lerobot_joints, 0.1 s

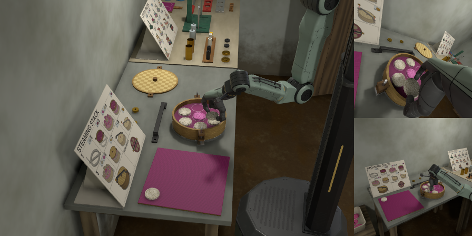R joints -43 -3 123 -38 -109 66, 429 162 108, -1 1 -100, 77 -64 -1, 32, tips 21 21 132, 22 90 133, 8 54 76, -13 51 67. Torso joints 698. Base. Camera 176 1644 1214, 22 -77 -60, -96 -27 0
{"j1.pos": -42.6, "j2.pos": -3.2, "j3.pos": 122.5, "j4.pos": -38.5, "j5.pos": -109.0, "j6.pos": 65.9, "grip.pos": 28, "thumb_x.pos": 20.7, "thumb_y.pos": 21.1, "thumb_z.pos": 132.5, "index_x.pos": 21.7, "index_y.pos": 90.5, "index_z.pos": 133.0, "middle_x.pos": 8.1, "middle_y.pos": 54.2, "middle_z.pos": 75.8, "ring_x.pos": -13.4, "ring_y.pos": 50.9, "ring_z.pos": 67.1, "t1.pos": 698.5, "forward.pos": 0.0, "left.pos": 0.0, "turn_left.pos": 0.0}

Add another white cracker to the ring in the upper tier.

{"j1.pos": -34.4, "j2.pos": -6.4, "j3.pos": 125.6, "j4.pos": -37.0, "j5.pos": -105.0, "j6.pos": 61.1, "grip.pos": 15, "thumb_x.pos": 20.9, "thumb_y.pos": 27.2, "thumb_z.pos": 131.5, "index_x.pos": 22.2, "index_y.pos": 85.1, "index_z.pos": 131.3, "middle_x.pos": 8.1, "middle_y.pos": 54.3, "middle_z.pos": 75.8, "ring_x.pos": -13.3, "ring_y.pos": 50.7, "ring_z.pos": 67.4, "t1.pos": 698.5, "forward.pos": 0.0, "left.pos": 0.0, "turn_left.pos": 0.0}
